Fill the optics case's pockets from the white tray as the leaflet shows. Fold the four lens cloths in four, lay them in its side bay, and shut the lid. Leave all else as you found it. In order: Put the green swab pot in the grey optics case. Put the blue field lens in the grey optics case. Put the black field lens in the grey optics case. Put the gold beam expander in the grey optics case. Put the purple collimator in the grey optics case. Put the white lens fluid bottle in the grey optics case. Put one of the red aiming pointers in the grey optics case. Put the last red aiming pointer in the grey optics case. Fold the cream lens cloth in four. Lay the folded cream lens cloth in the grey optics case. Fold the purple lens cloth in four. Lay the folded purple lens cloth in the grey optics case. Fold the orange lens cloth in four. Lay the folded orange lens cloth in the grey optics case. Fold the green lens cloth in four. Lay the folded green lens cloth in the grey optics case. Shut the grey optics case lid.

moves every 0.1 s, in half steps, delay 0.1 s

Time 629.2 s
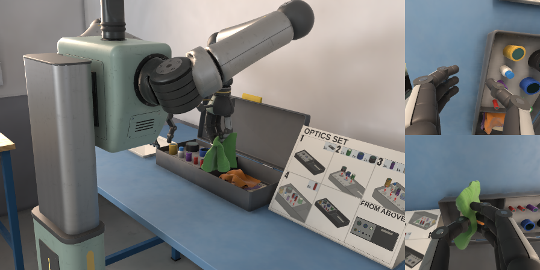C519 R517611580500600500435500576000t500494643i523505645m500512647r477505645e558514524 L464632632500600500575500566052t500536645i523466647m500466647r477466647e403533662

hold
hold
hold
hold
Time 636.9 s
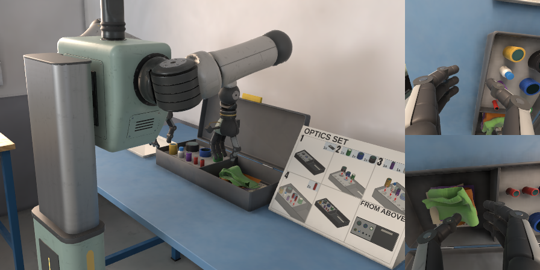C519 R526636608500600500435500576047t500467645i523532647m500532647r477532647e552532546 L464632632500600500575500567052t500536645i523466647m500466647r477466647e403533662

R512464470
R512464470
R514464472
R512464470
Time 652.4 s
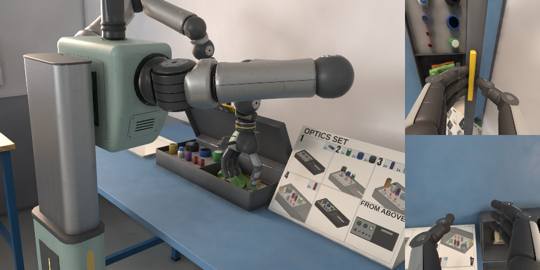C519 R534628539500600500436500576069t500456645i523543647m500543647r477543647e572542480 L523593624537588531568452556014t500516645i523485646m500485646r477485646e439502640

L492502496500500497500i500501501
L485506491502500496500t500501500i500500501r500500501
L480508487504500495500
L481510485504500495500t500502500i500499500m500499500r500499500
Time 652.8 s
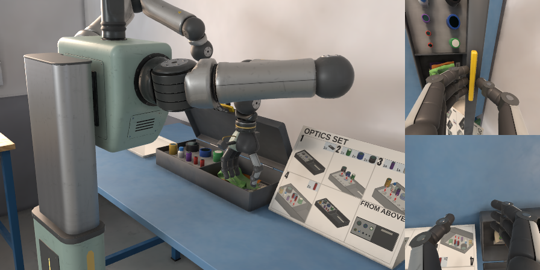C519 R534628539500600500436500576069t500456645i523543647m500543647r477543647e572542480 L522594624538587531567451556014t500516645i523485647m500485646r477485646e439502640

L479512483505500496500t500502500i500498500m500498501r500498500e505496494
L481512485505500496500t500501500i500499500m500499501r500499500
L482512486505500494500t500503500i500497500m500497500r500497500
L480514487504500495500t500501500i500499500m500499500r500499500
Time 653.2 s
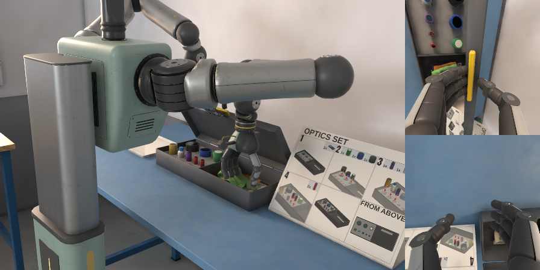C519 R534628539500600500436500576069t500456645i523543647m500543647r477543647e572542480 L518596620542584535565446554017t500518645i523483647m500483647r477483647e440502638

L479516486504500495500t500504500i500497500m500496500r500496500
L478516484505500494500t500501500i500500499m500499500r500499500
L479518483505500494500t500503500i500498500m500497500r500497500
L479520483505500494500
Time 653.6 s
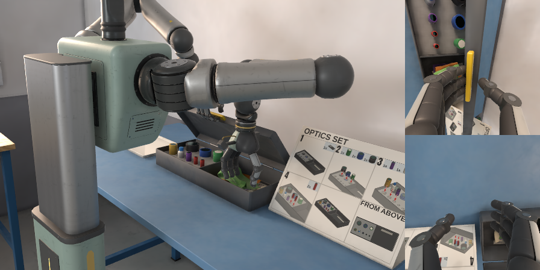C519 R534628539500600500436500576069t500456645i523543647m500543647r477543647e572542480 L514600617545581538562441551023t500521645i523481647m500480647r477481647e443502637

L478522484505500494500i500498500
L477524483505500494500i500499499
L477526483505500494500e538504473
L478528484505500494500i500500499e541496458
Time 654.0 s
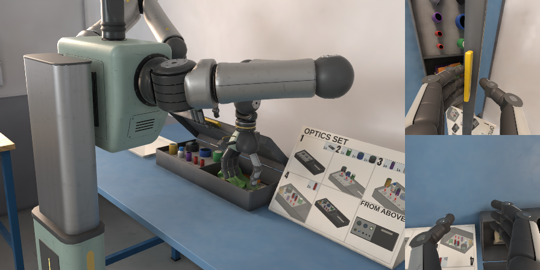C519 R534628539500600500436500576069t500456645i523543647m500543647r477543647e572542480 L510605614549578540560437549026t500522645i523478647m500478647r477479647e448503634

L479528483505500494500e544498456
L479528483505500494500e548500448
L481530485505500494500e549500439
L480530487504500495500t500501500m500500499r500500499e547510443
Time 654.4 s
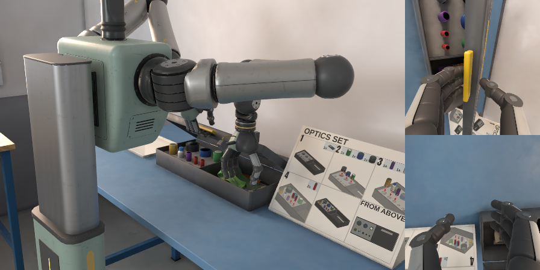C519 R534628539500600500436500576069t500456645i523543647m500543647r477543647e572542481 L506612610553573544556431546027t500523645i523478646m500478647r477478647e461502620

L481530489503500498500
R496498501 L484530489i500499500m500500499r500500499
L485532491t500501499m500499499
L487532493t500502500i500499500r500499500
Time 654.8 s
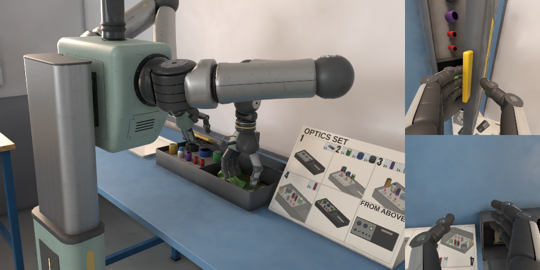C519 R534628539500600500436500576069t500456645i523543647m500543647r477543647e572542481 L503618608554571545555429545028t500523645i523477646m500478647r477478646e468506614

L487530493t500502500m500499500r500499500
L489530493t500502500i500499500m500499500r500499500
L491530495r500499500
L492528496t500502500i500499500m500499500r500499500
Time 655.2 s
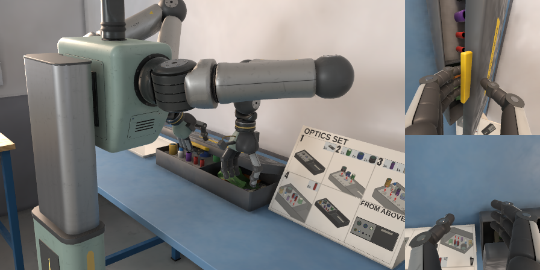C519 R533628539500600500436500576069t500456645i523543647m500543647r477543647e572542481 L501626606554571545555429545032t500525645i523476646m500475646r477476646e474513609

L492526496i500499500r500499500
L492524496t500502500i500499500m500499500r500499500
L493522498i500499500r500499500
L494520499t500502500i500499500m500499500r500499500
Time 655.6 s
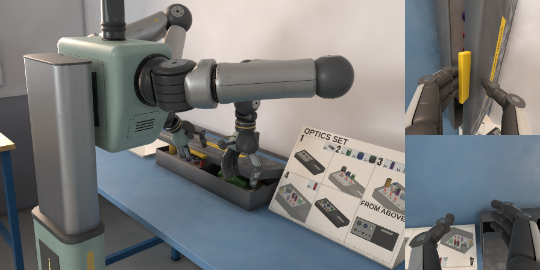C519 R533628539500600500436500576069t500456645i523543647m500543647r477543647e572542481 L500632606554571545555429545035t500527645i523474647m500474646r477474647e479519606

L496518498
L494516499
L494514499t500501500
L497510500
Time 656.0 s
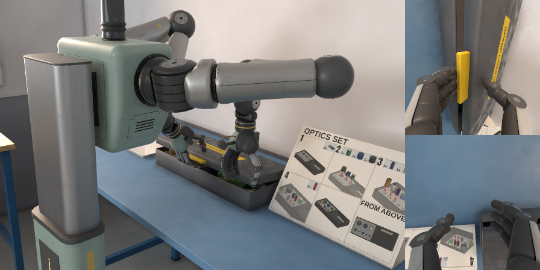C519 R533628539500600500436500576069t500456645i523543647m500543647r477543647e572542481 L500637605554571545555429545039t500528645i523472647m500472647r477472647e482525605

L497506500
hold
Lm500501500
Li500501500
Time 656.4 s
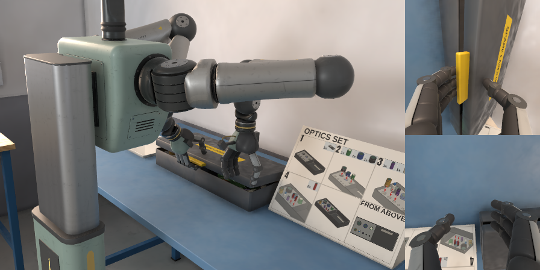C519 R533628539500600500436500576069t500456645i523543647m500543647r477543647e572542481 L500638605554571545555429545040t500529645i523472647m500472647r477472647e482526604

Lt500501500
L497502500
L496506498
L496510498t500501500
L494510499t500501500i500499500m500501500r500500499
L494510499m500499500r500499500
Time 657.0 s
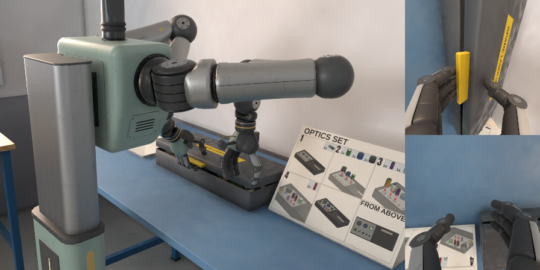C519 R533628539500600500436500576069t500456645i523543647m500543647r477543647e572542481 L500640605554571545555429545040t500530645i523472647m500472647r477472647e483528604

L496510498t500501500
L496510498t500501500i500499500m500498500
L497510500t500501500r500499500e499516516
L497510500e497520525
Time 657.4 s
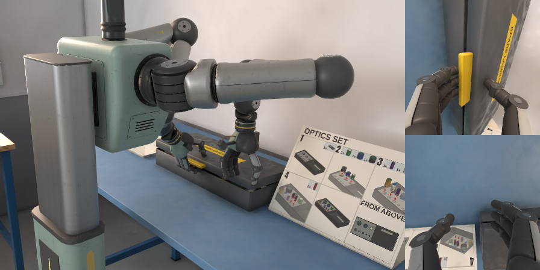C519 R533628539500600500436500576069t500456645i523543647m500543647r477543647e572542481 L500642605554571545555429545042t500531645i523471647m500471647r477471647e484529603

L497510500e497518525
L498510501e496514521
L498510501
L498510501498498501500t500497500
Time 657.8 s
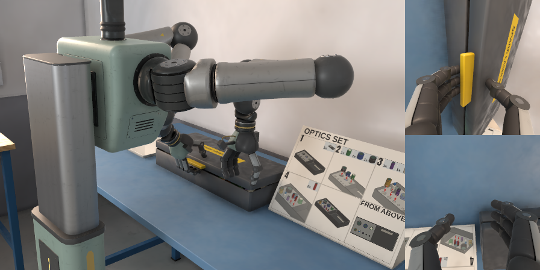C519 R533628539500600500436500576069t500456645i523543647m500543647r477543647e572542481 L500643605555570546554429544046t500534645i523471647m500470647r477471647e484533606

Lt500496500
hold
Lt500495500
Lt500495500
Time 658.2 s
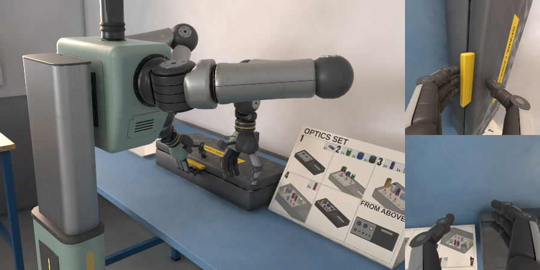C519 R533628539500600500436500576069t500456645i523543647m500543647r477543647e572542481 L500643605555570546554428544045t500533645i523471647m500470647r477470647e484534605

Lt500495500
L498508501t500495500
L498510501t500495500
L497512500
Lt500495501
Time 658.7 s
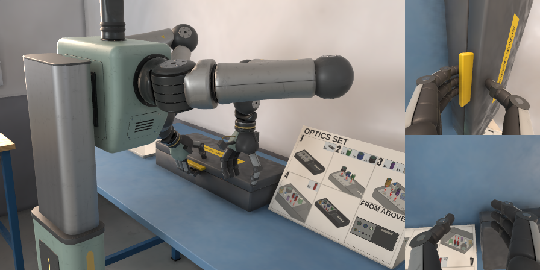C519 R533628539500600500436500576069t500456645i523543647m500543647r477543647e572542481 L500644605555570546554428544044t500532645i523471647m500470647r477470647e484534605

L498510501
L498510501
L498512501t500494500
hold
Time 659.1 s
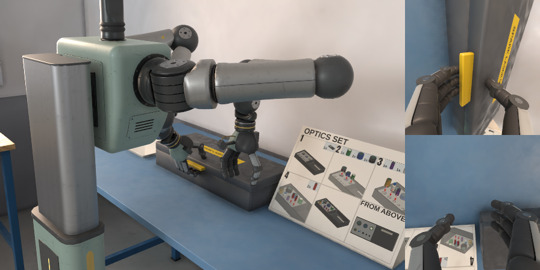C519 R533628539500600500436500576069t500456645i523543647m500543647r477543647e572542481 L500644605555569546554428544045t500533645i523471647m500470647r477470647e484535605

hold
Rt500498500i500502500m500502500r500502500 L498506501t500495500i500498500m500499500r500499500
L497502500m500498500r500498500
Rt500496500i500504500m500504500r500504500 L494498499t500498500i500496500m500496500r500496500
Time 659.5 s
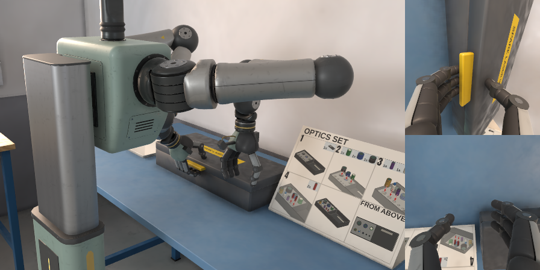C519 R533629539500600500436500576071t500455645i523544647m500544647r477544647e572543481 L500644605555570546554428544045t500532645i523470647m500470647r477470647e484535605

Rt500498500i500501500m500502500r500501500 L493496498t500497500i500499500m500499500r500499500
Rt500495500i500504500m500504500r500504500 L492494496496500505500t500501500i500496500m500496500r500496500
Rt500498500i500501500m500502500r500502500 L488492494495500506500t500499500i500499500m500499500r500499500
Rt500495500i500505500m500505500r500505500 L485492494493500508500t500503500i500496500m500496500r500496500
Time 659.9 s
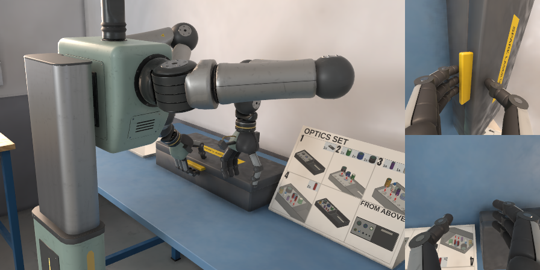C519 R534628539500600500436500576078t500451645i523547647m500547647r477547647e572542481 L499643604553572545556431546048t500532645i523467647m500467647r477467647e483532608

Rt500499500i500501500m500501500r500501500 L485492494493500508500t500502500i500501500m500501500r500501500
Rt500496500i500504500m500504500r500504500 L485492494490500510500t500506500i500497500m500497500r500497500
Rt500499500i500501500m500501500r500501500 L485490494489500511500t500503500i500501500m500501500r500501500
Rt500495500i500504500m500504500r500504500 L488488497490500510500t500505500i500497500m500497500r500497500
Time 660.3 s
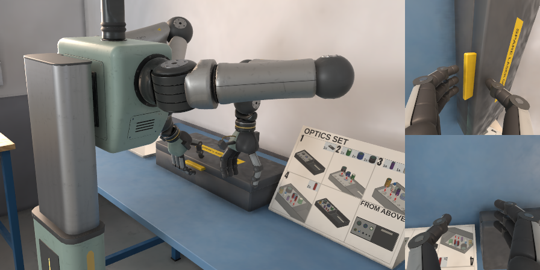C519 R533628539500600500436500576083t500449645i523550647m500550647r477550647e572542481 L496641603547579540561439551053t500535645i523465647m500465647r477465647e477527617

Rt500499500i500501500m500501500r500501500 L489486499491500512500t500502500i500499500m500499500r500499500
Rt500496500i500504500m500504500r500504500 L488482501490500513500t500505500i500496500m500496500r500496500
Rt500499500i500501500m500501500r500501500 L485478504487500515500t500501500i500499500m500499500r500499500
Rt500495500i500504500m500504500r500504500 L484478505487500515500t500504500i500496500m500496500r500496500
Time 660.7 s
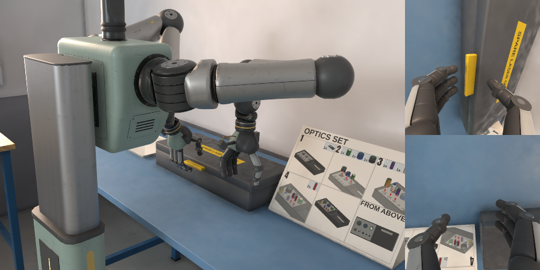C519 R533628539500600500436500576089t500446645i523553647m500553647r477553647e572542481 L493638603538586533566449555058t500539645i523463647m500463647r477463646e467521628

Rt500498500i500501500m500501500r500501500 L485476507487500515500t500501500i500498500m500499500r500498500
Rt500495500i500504500m500504500r500504500 L485474509485500517500t500505500i500495500m500495500r500495500e434472549
Rt500499500i500501500m500501500r500501500 L484472512485500517500t500502500i500499500m500499500r500499500
Rt500496500i500504500m500504500r500504500 L482470516487500515500t500505500i500496500m500496500r500496500
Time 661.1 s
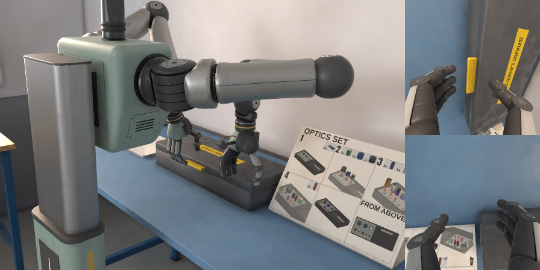C519 R533628539500600500436500576095t500443645i523555647m500556647r477555647e572542481 L490632605527593523572464560064t500542645i523460647m500460647r477460647e453515639

Rt500499500i500501500m500501500r500501500 L481470517487500515500t500502500i500499500m500499500r500499500
Rt500495500i500505500m500504500r500504500 L483470518487500515500t500505500i500495500m500495500r500495500
R497498500t500498500i500501500m500501500r500501500 L483470518485500517500t500502500i500498500m500498500r500498500
Rt500495500i500504500m500504500r500504500 L482468519487500515500t500504500i500495500m500495500r500495500
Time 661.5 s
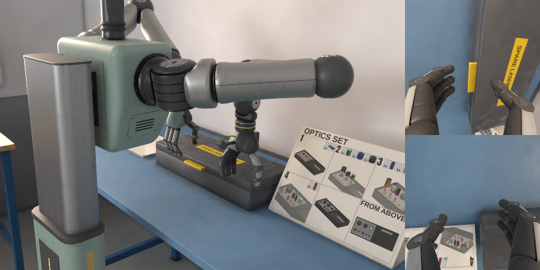C519 R533628539500600500436500576100t500440646i523559647m500558647r477558647e572542481 L487626608516598513575480563071t500545645i523457647m500457647r477457647e439511646

Rt500499500i500501500m500501500r500502500 L479470519488500514500t500502500i500498500m500498500r500498500
Rt500496499i500505499m500505499r500505499 L479470522490500513500t500505500i500495500m500495500r500495500
Rt500499499i500502499m500502499r500502499 L477472523491500512500t500502500i500499500m500498500r500498500
Rt500495500i500505500m500505500r500504500 L478470524493500511500t500505500i500496500m500495500r500496500
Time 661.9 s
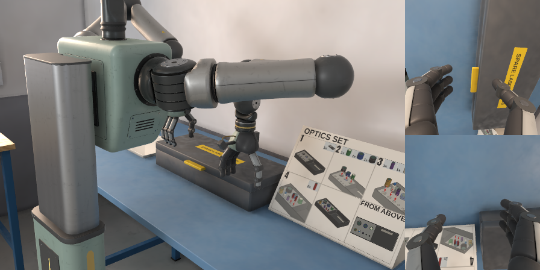C519 R533628539500600500436500576106t500437645i523562647m500562647r477562646e572542480 L482620613506600505577493564078t500548645i523453647m500453647r477453647e428509649

Rt500499500i500501500m500501500r500501500 L479472522493500511500t500502500i500499500m500499500r500499500
Rt500496500i500503500m500503500r500503500 L481478517493500508500t500505500i500495500m500496500r500496500e473490501
Rt500494500i500505500m500505500r500506500 L487486513496500505500t500507500i500493500m500493500r500493500
Rt500491500i500508500m500508500r500508500 L493492508t500510500i500490500m500490500r500490500
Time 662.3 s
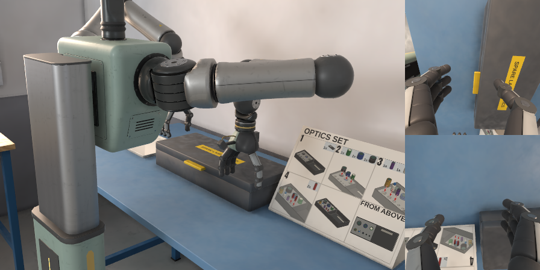C519 R533628539500600500436500576115t500433645i523566647m500566647r477566647e572542480 L478615617500600500577500564086t500553646i523449647m500449647r477449647e422507650

Rt500491500i500508500m500508500r500507501 Lt500512500i500489500m500489500r500489500
Rm500505500r500505500 Lt500512500i500489500m500489500r500488500
Lt500513500i500489500m500489500r500488500
Lt500512500i500489500m500491500r500489500
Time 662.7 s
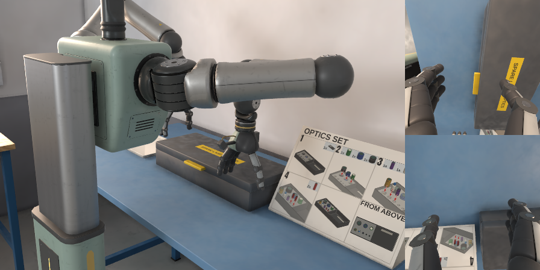C519 R533628539500600500436500576126t500424645i523574646m500574646r477574647e572542481 L478615617499600500577500564114t500566646i523435647m500435647r477434647e422507650

Lt500510499i500492500m500492500r500492500
Li500495500m500495500
hold
Lt500501500m500499500
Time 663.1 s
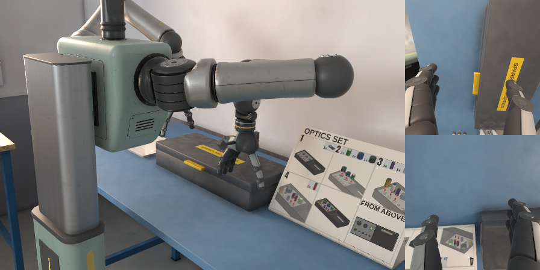C519 R533628539500600500436500576126t500424645i523574647m500574646r477574647e572542481 L478615617500600500577500564126t500575645i523426647m500427647r477426647e422507650

B494500500
B482500500
B466500500
B454500500
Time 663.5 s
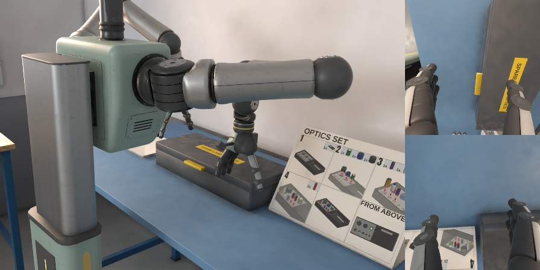C519 R531629536499600499436500576126t500424645i523574647m500574646r477574647e569542478 L476615615499600500577501564126t500576645i523426647m500426647r477426647e419507647

B447500500
B445500500
L501500502 B450500500
B460500500
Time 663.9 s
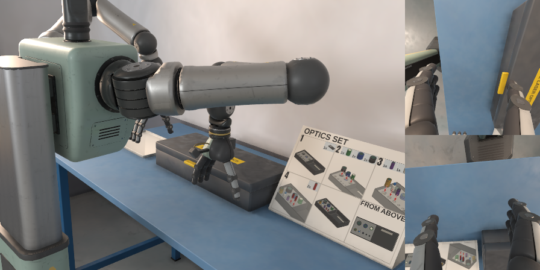C519 R512628518500600500436500576126t500424645i523574647m500574646r477574647e553542463 L457614597500600501577500564126t500576645i523426647m500426647r477426647e403506632

B475500500
B490500500
hold
hold
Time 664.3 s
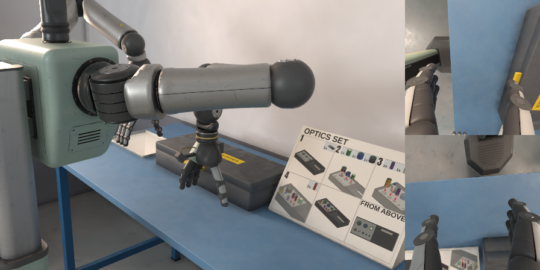C519 R506628513500600500436500576126t500424645i523574647m500574646r477574647e545542454 L451614591500600500577500564126t500576645i523426647m500426647r477426647e395507623

hold
hold
hold
hold
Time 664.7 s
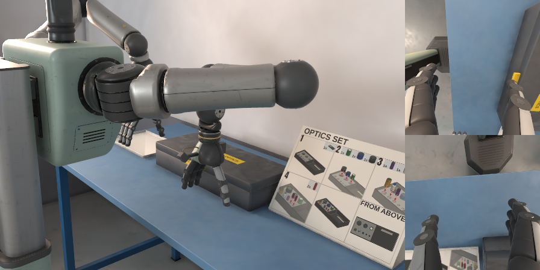C519 R506628513500600500436500576126t500424645i523574647m500574646r477574647e545542454 L451614591500600500577500564126t500576645i523426647m500426647r477426647e395506624

hold
hold
hold
hold
